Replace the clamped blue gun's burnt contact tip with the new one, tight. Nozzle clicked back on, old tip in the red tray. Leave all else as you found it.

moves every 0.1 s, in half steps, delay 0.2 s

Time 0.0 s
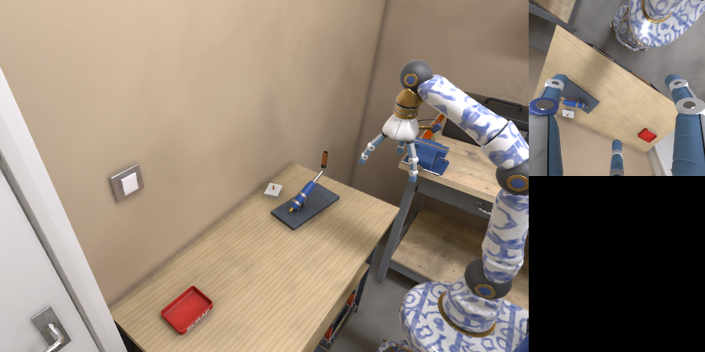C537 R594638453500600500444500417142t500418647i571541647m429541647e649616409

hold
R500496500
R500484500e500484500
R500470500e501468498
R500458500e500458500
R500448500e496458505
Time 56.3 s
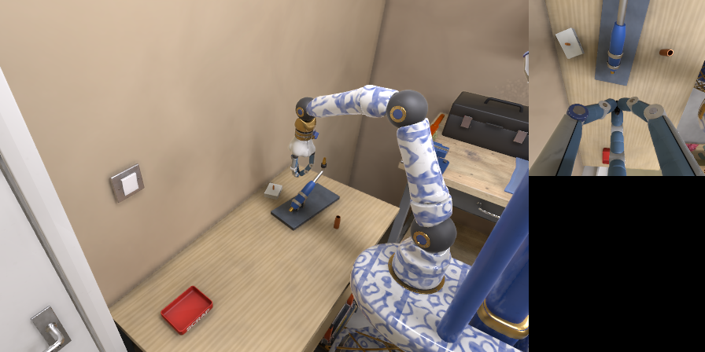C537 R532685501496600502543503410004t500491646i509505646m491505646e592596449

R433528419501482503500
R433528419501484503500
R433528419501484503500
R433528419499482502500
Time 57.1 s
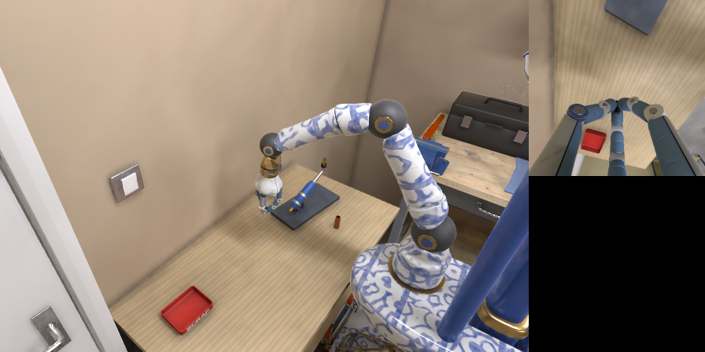C537 R503698466494600501564505423004t500491646i509505646m491505646e578600443

R433528419500482504500
R433528419500482504500
R433528419501482503500t500508496i488495494m510493494e447536471
R431528418501484503500t500509496i487495493m511492493e445542465
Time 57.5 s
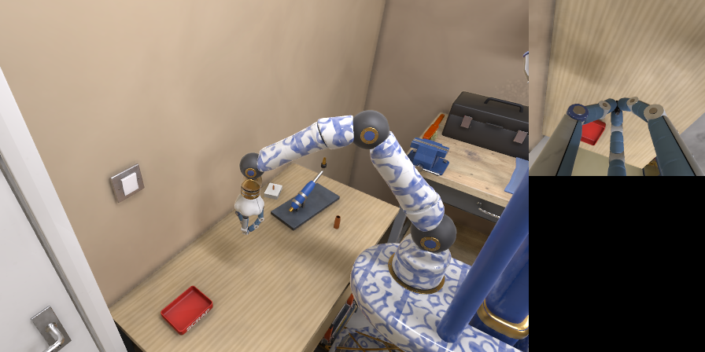C537 R488704448492600501573507432004t500491646i509505646m491505646e568606439

R433528419501484503500t500510495i486494492m513491492e446546468
R433528419500482504500e448550469
R433528419498482504500i487493492e448554464
R433530419501484503500m513492491e448562460
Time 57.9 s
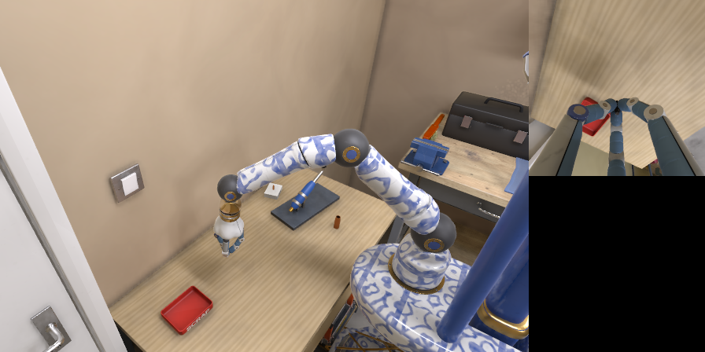C537 R474710430491600501581508443003t500491646i508505646m491504646e556615433

R432530420501484503500e449572456
R434532421500482504500
R437536425500482504500
R449548441500484504500
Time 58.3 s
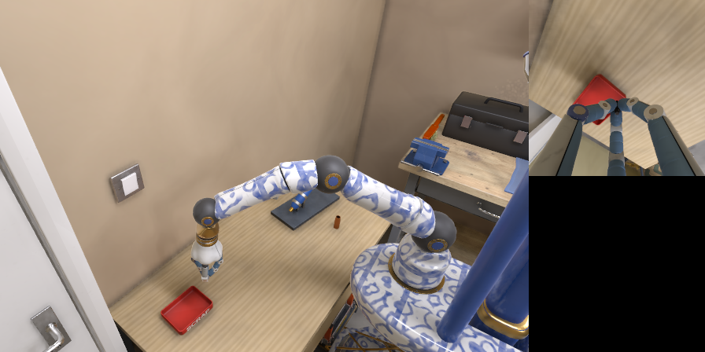C537 R459716412490599500588509453003t500491646i508505646m491504646e544629424

R465558461501484503500m513493492
R482550481501486503500
R494536493501492503500
R498518499499496502500
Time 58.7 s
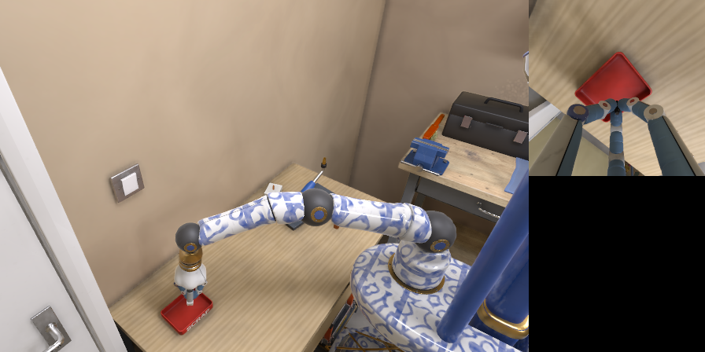C537 R450727401489599499593510465003t500491646i508505646m491504646e536648415

hold
R499498502499500502500
hold
hold
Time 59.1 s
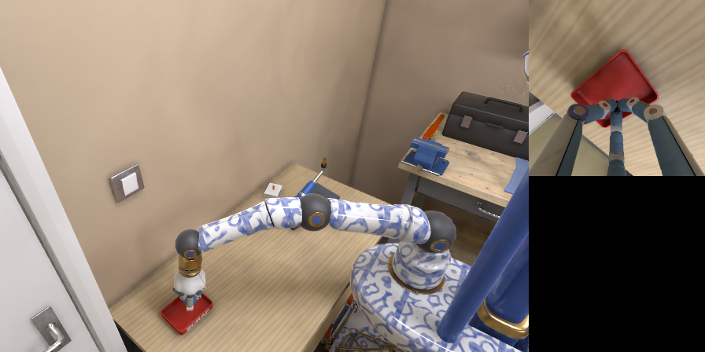C537 R449731400488599499594511468003t500491646i508505646m491504646e535652414

R500500500
R498500499
R490502498i488492492m514494492
R482506497
R484524497
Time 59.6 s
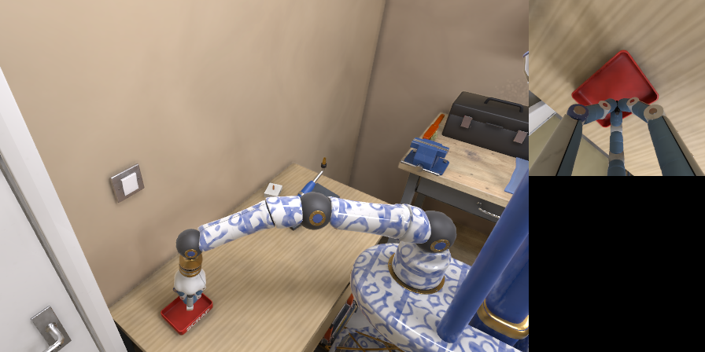C537 R449731401487599499594511467003t500491646i508505646m491504646e535651414

R490538498
R496538500
R497528501
R500516500
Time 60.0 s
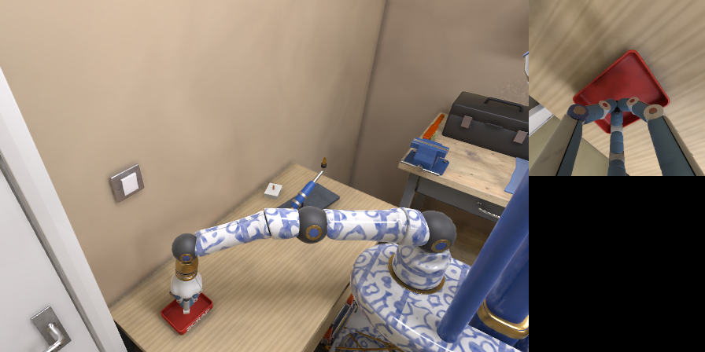C537 R446735400488599499594511467003t500491646i508505646m491505646e534662412

hold
hold
R500500500
R500500500
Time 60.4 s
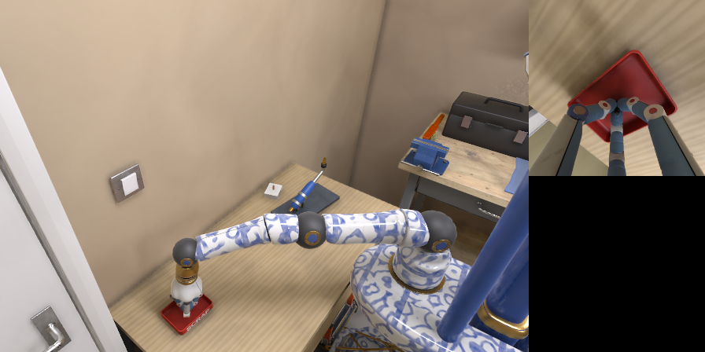C537 R446738400487599499594512467003t500491646i508505646m491505646e533665411

hold
hold
R500500500
hold
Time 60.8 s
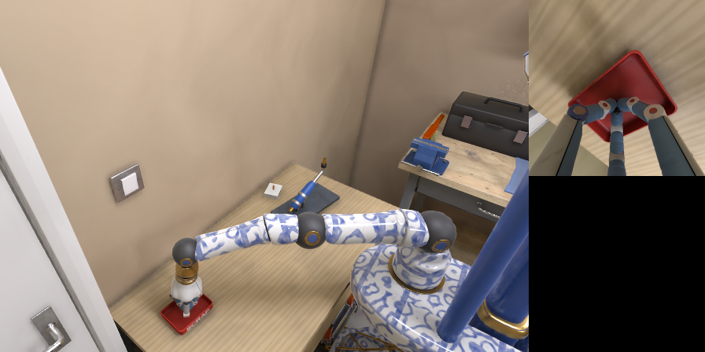C537 R446738400487599499594511467003t500491646i508505646m491505646e533665411

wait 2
Ri488493493m512493493
R500504500t500505498i494497497m506497497
R500506500t500499500i500500501m501500500
R500506500500502500500i501500500m499501500
R500504500t500498500i501501500m499501500
R502492501501504498500t500498500i502501500m498501500
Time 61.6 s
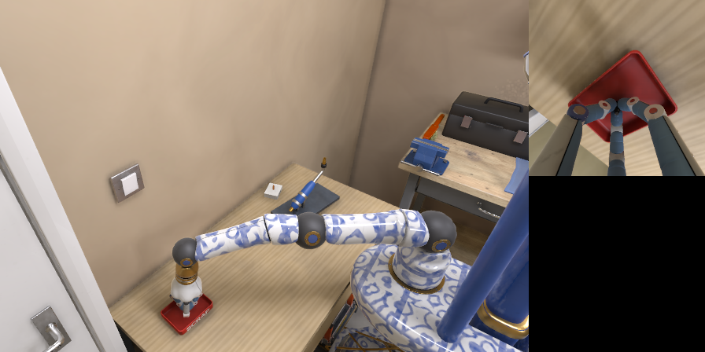C537 R445738400487599499594512467005t500490646i509505647m491505646e533666411

R502474501500508500500t500497500i503502500m497502500
R503448503500514500500t500491500i508505500m492505500
R505428513498518499500t500487500i511507500m489507500
R515440535498520499500m491505500
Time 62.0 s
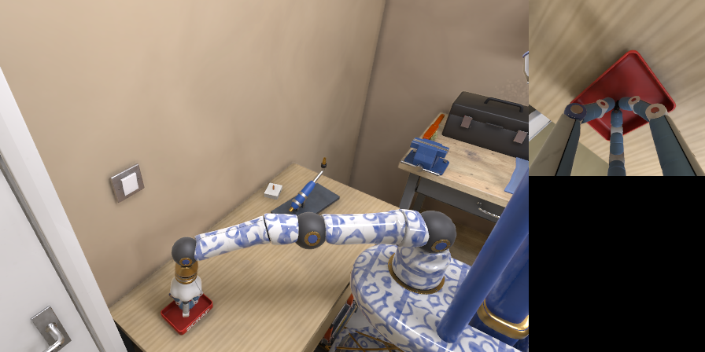C537 R446736400488599499593511464010t500487647i511506647m489506646e533664411

R529462563500522500500
R540480583500522500500
R546488596499522497500
R548494601499522497500
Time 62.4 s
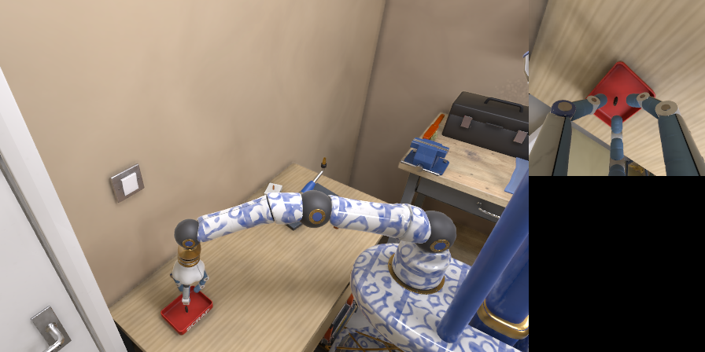C537 R449725408487599501586511451034t500475647i521513647m479512646e536648417

R548496601498522499500
R550496602498522499500
R550496602499520497500
R548496601501520498500
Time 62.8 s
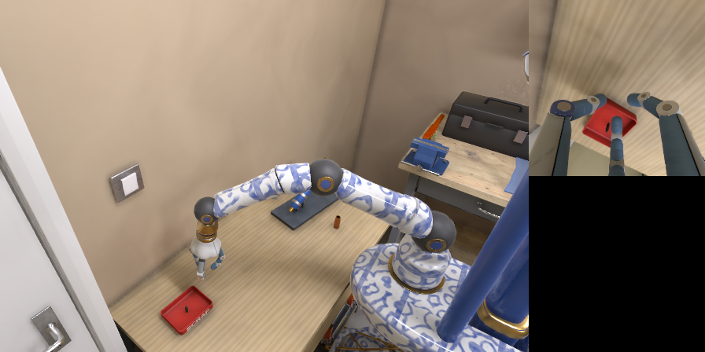C537 R459723429488599502577510437036t500474647i522513647m478513646e543633430

R546496600501522498500
R546496600498522499500
R546496600498520499500
R548496601501520498500
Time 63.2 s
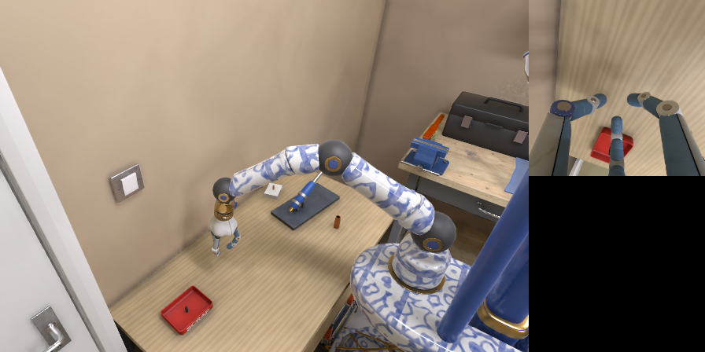C537 R469722451489599503566510425036t500474647i522513647m478513646e549626441

R548496601501522498500
R546496600500522500500
R548496601500522500500
R548496601499522497500e522504536
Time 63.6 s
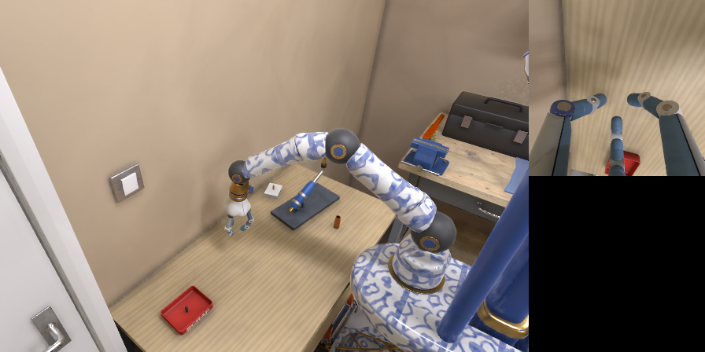C537 R479722473490599504553509416036t500474647i522513647m478513646e556624450

R546496600499520497500e518508534
R546496600500520500500
R548496601500522500500
R548496601500522500500
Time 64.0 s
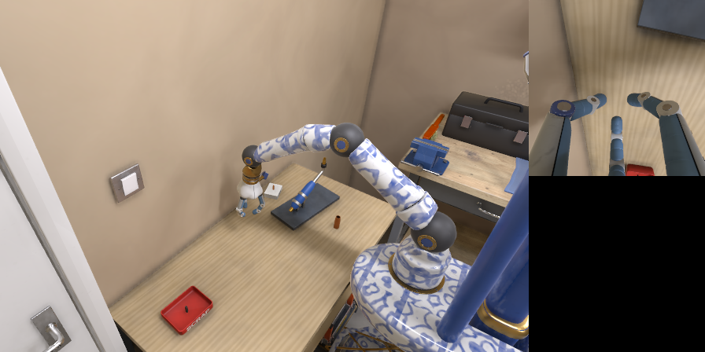C537 R489721495491600505539508408036t500474647i522513647m478513646e561624459

R546498600500522500500
R546498600500522500500
R546496600501520498500
R546498600501520498500
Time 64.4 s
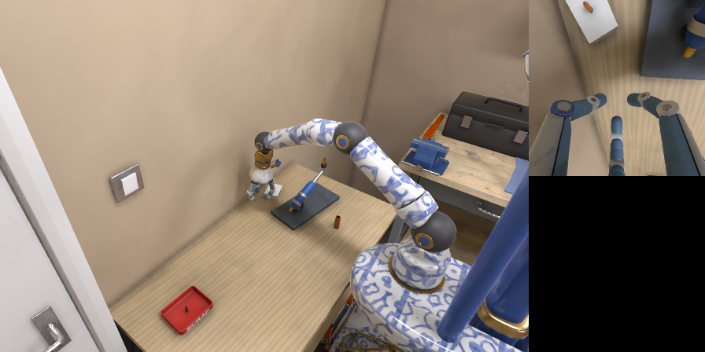C537 R500720517492600505524507403036t500474647i522513647m478513646e565628468

R544504595500522500500
R537524577500522500500
R526542555500520500500
R513544530500516500500
